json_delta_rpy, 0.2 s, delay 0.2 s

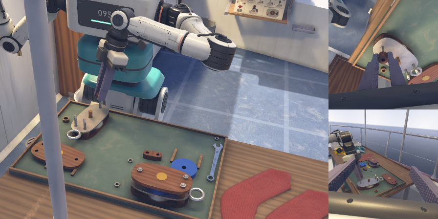R 252 -279 332, 60 80 -7, 79 -60 -7, 128. L 336 59 97, 21 -21 -96, 73 68 1, 21. Base. Camera 1278 471 770, -80 -17 -58, -26 96 8

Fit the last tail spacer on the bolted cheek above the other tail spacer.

{"left": {"position": {"x": -0.3, "y": 0.1, "z": -8.2}, "grip": 0.08}}
